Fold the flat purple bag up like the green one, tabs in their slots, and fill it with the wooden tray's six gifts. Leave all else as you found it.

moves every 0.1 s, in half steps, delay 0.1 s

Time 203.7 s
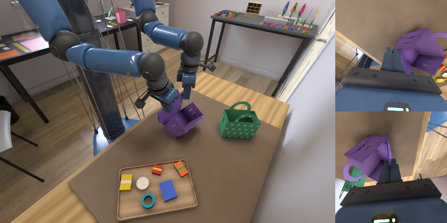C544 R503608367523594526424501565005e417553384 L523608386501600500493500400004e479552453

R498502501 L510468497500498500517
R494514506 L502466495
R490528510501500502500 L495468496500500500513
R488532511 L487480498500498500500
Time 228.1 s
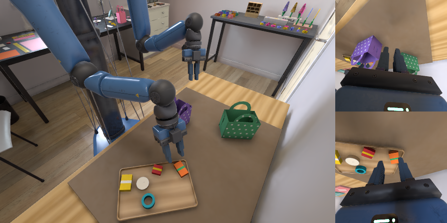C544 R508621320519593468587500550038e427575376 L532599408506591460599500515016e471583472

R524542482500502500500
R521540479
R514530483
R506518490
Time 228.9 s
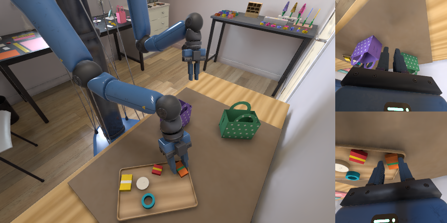C544 R512630315518593468587500549038e432573373 L532599408506591460599500515016e471583472

R496512500
R498508501
R500502500498500501497
hold
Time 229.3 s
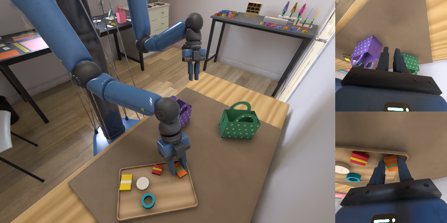C544 R511632315518593468587500549032e431573373 L533599408506591460599500515016e471583472

R500498500500500500497
hold
R500500500500500500497
hold
hold
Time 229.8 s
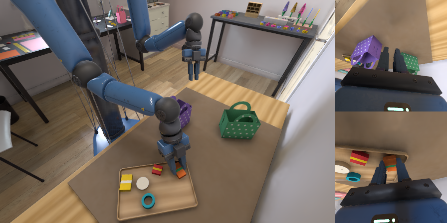C544 R511632315518593467587501549029e431573373 L532599408506591460599500515016e471583472

R498498501499500498496
R498498501499500498509
R500500500500500500500
hold
hold
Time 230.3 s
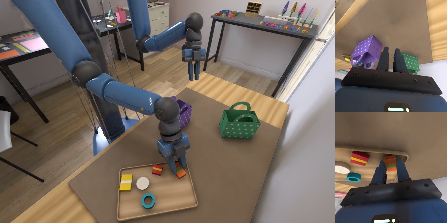C544 R511632315518593467587500549028e431573373 L532599408506591460599500515016e471583472

R497472506
R494442517
R495426532500498500500
R498418549500496500500
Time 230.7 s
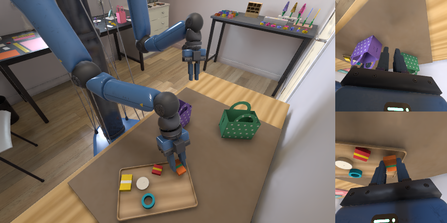C544 R511626316518593467587500549029e430574374 L533599408506591460599500515016e471583472

R502414565501494502500
R506414577501494502500
R508418585500492500500
R508422589500490500500
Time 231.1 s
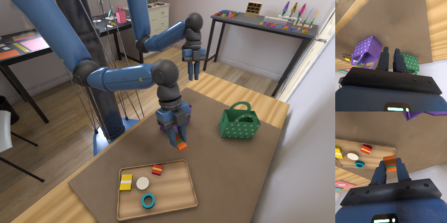C544 R511607330520593468585500553029e429575379 L532599408506591460599500515016e471583472

R508432596501486502500
R508446605501480502500
R510464613503474501500
R509480611503472501500
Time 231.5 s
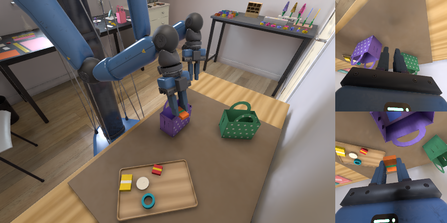C544 R513592351523592470579501562029e431575385 L532599408506591460599500515016e471583472

R509490594500476500500
R507494570500482500500
R503498537
R501500511502496499500
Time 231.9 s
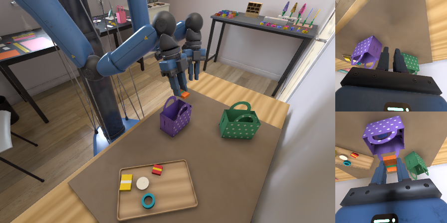C544 R515589371528593474567501575029e430576391 L532599408506591460599500515016e471583472

R500500500
hold
R498504501501500502500
R497530504509502511500
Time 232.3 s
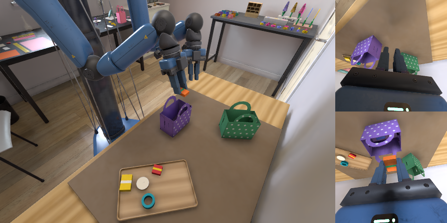C544 R515589372529593476565500576029e430576391 L533599408506591460599500515016e471583472

R494558506515502519500
R496572505520500523500
R497576502524500526500
R498574501524500526500
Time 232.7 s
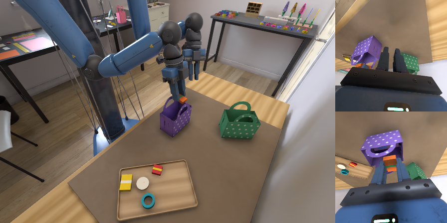C544 R514600373516597485566501575029e431575390 L532599408506591460599500516016e471583472

R500570500522500522500
R502558499512500514500
R503542496505500504500
R502524499
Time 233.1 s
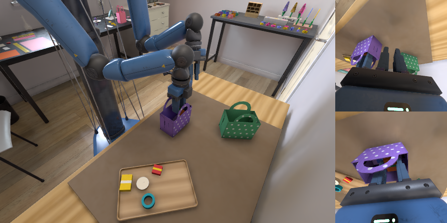C544 R514616373500600500566500575029e437573387 L533599408506591460599500516016e471583472

R500510500500500500510
R498504501500500500508
hold
hold
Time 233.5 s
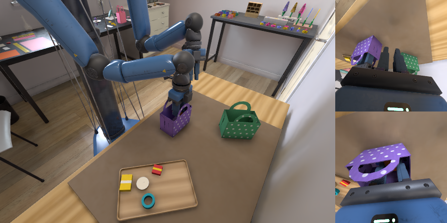C544 R514619373500600500566500575029e436573387 L532599408506591460599500515016e471583472

R500498500
hold
hold
hold
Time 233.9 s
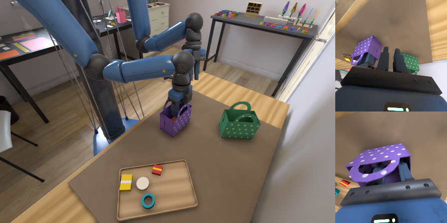C544 R514619373500600500566500575037e436573387 L533599408506591460599500515016e471583472

R503464498495500496500
R506430494490500490500
R506412494482500480500
R503408494476498474500
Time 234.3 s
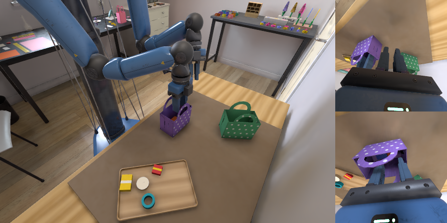C544 R515609372506600495566500575037e436573387 L533599408506591460599500515016e471583472

R493420479476494470500
R478442460476490470505
R455482436483482477500
R438520418492476486508
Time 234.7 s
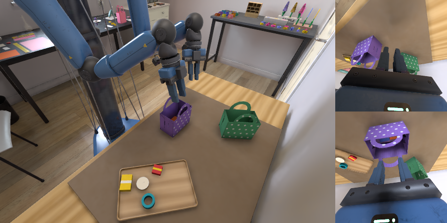C544 R512594366528594479561499579037e428577389 L533599408506591460599500515016e471583472

R431538408497474490500
R430538411497474490504
R431536413495474491500
R430536415495474491503
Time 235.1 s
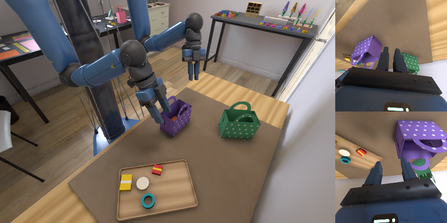C544 R497602346539591484544497590049e410582387 L532599408506591460599500515016e471583472

R430538415495474491500
R431538413495472491503
R431538413495472491500
R431536413495474491504
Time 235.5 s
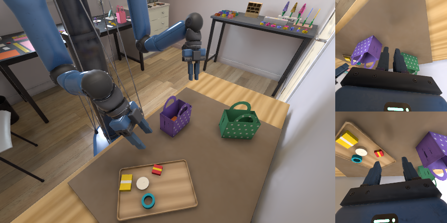C544 R482610327549587490524498597055e401583388 L532599408506591460599500515016e471583472

R432536414495474491500
R434534418495476491500
R444528433496480493500
R458520450497484495500
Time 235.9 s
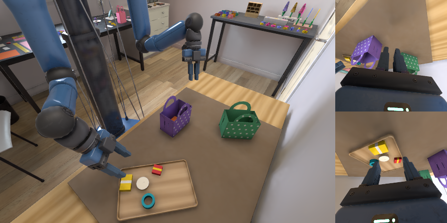C544 R467618309556583498505499600059e400582383 L532599408506591460599500515016e471583472

R477510476
hold
R500498500
hold
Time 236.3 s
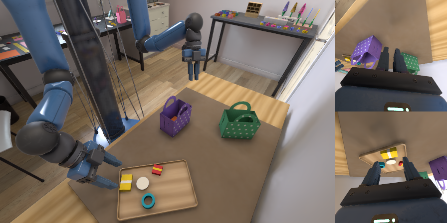C544 R462620304558582500500500600059e401582379 L532599408506591460599500515016e471583472

hold
hold
R516522500500498500500
R532542500500496500500
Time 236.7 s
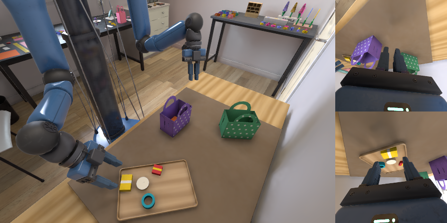C544 R463620304557582500500500600059e401582379 L532599408506591460599500515016e471583472

R530542501
R519532501
R510520501
R504508500
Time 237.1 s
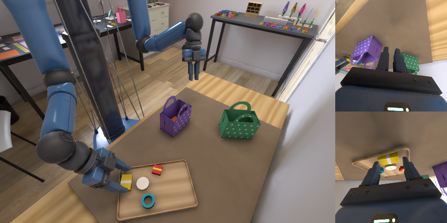C544 R469629304557582501498500600059e402581377 L533599408506591460599500516016e471583472

R503502501
R501502502500500500497
R499506503500500500496
R500510500
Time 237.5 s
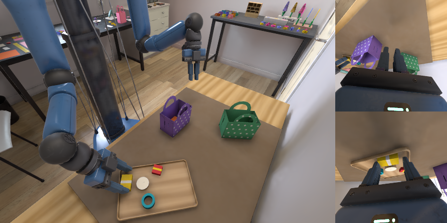C544 R469630305557582501498500600059e403581377 L532599408506591460599500516016e471583472

R500508500500500500497
hold
R498500501500500500497
hold
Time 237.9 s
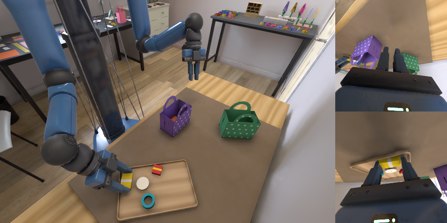C544 R469631305557582501498500600049e403581377 L532599408506591460599500515016e471583472

R500500500500500500497
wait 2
R494472501500500500496
R492442507500502500509
R509432529502510503500
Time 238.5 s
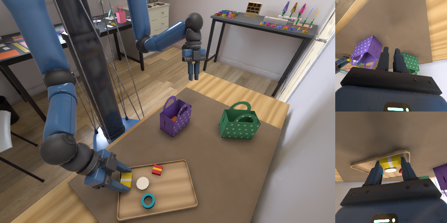C544 R469629305557582501498500600048e402581377 L532599408506591460599500515016e471583472

R531438556501518506500
R550444573502524508500
R558452584504528507500
R563456589505530509500
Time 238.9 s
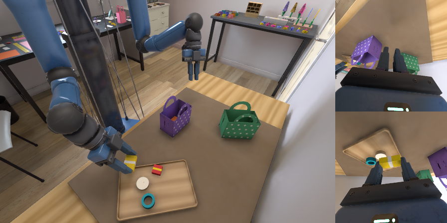C544 R473617313554584496508500600049e401582384 L532599408506591460599500516016e471583472

R563456589505530509500
R562454587504530507500
R562454587504530507500
R563454589505530509500
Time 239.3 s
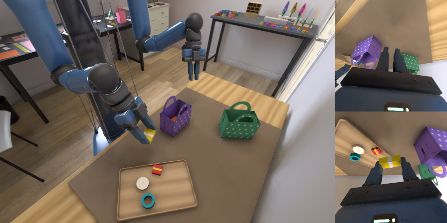C544 R488605335545588485534499594049e402583388 L532599408506591460599500516016e471583472

R563456589505530509500
R560456588505530509500
R557458583505528509500
R548464569504524507500
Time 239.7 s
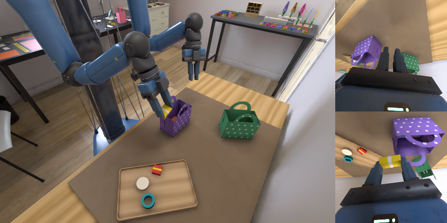C544 R500597352536591479552499585049e414581388 L532599408506591460599500516016e471583472

R535474551503518505500
R517486527
hold
hold
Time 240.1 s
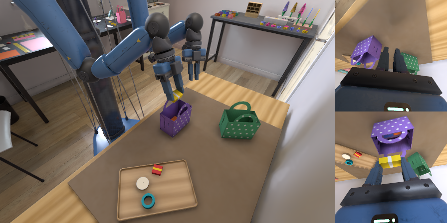C544 R510590366528593475566501576049e426577389 L533599408506591460599500516016e471583472

hold
R500500500
hold
R501516502505502504500
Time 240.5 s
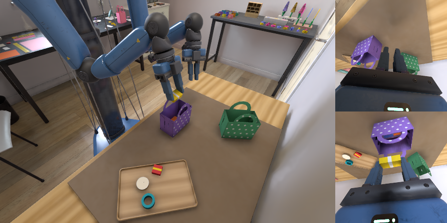C544 R509590365528593476565500576049e426578389 L532599408506591460599500516016e471583472

R499544503512502514500
R498564501519500522500
R497574499523500524500
R500574500523500524500
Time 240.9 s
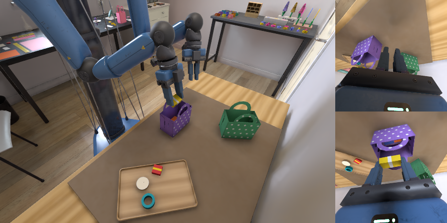C544 R509598366519597483566500575049e428577388 L532599408506591460599500516016e471583472

R500572500519500522500
R498562501514500517500
R497550502509500511500
R498532501505500504500
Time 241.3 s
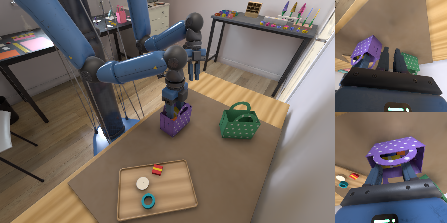C544 R509614366502600498566500575049e432575385 L533599408506591460599500516016e471583472

R500516500
R498506501500500500510
R498502501500500500508
hold
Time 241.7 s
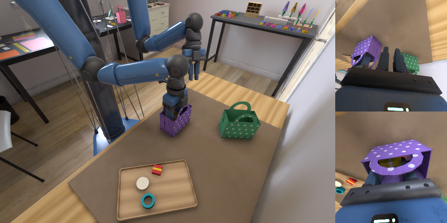C544 R509619366500600500566500575049e432574385 L532599408506591460599500515016e471583472

hold
hold
hold
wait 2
R502464499493500492500
